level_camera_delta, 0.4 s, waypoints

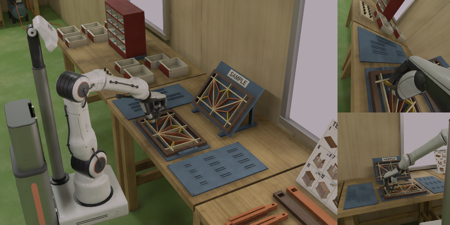R -102 1193 1938, 16 99 1, 30 -6 95, 0, tips 21 56 176, 33 77 178, 8 77 178, -14 61 79, -31 60 72. Base. Camera 1233, -1 51 86, 100 2 0

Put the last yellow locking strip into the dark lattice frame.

R497502501502500507500t503527489i497485494m500485492r500500500l501500500
